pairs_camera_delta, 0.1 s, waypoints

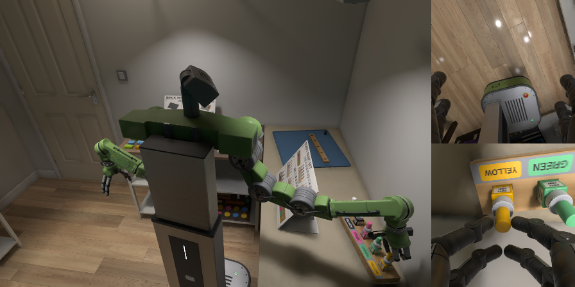R 684 420 1004, 32 81 48, 7 -53 84, 19, tips 19 -18 146, 18 17 146, -18 8 143, -18 -9 144. L -556 233 1489, 5 84 54, 60 -46 65, 126, tips 18 74 147, 18 -74 147, -18 -74 147, -18 74 147. Base. Camera 1061, -5 -84 -54

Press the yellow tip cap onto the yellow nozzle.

R: position x=+0 y=-1 z=-1 rotation rx=+0.8 ry=+0.4 rz=-0.3 grip=+7 thumb thumb_x=+0 thumb_y=-3 thumb_z=+0 index index_x=+0 index_y=+4 index_z=+0 middle middle_x=+0 middle_y=+11 middle_z=+3 ring ring_x=+0 ring_y=-10 ring_z=+2 | L: position x=-1 y=+0 z=+1 rotation rx=-0.1 ry=+0.1 rz=-0.1 | base forward=+0 left=+0 turn_left=+0.0
